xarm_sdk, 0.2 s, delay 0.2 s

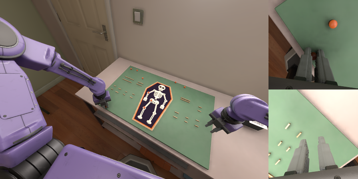R 400 -305 899, 0 0 -100, -78 -63 0, 22. L 398 304 824, 0 0 -100, 59 -81 0, 12. Base. Head 16 50. Camera 124 21 1410, 61 18 -77, 28 -96 0
right.set_servo_cartesian([399.8, -305.0, 899.2, -180.0, 0.3, -51.2])
right.set_gripper_position(197)
left.set_servo_cartesian([398.0, 303.9, 824.0, 180.0, -0.1, 35.9])
left.set_gripper_position(108)
base.move(0.0, 0.0, 0.0)
head.move(16.4, 50.3)

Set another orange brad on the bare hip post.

right.set_servo_cartesian([399.9, -304.9, 899.2, -180.0, 0.3, -51.2])
left.set_servo_cartesian([402.7, 289.7, 857.2, 180.1, -0.1, 33.9])
left.set_gripper_position(0)
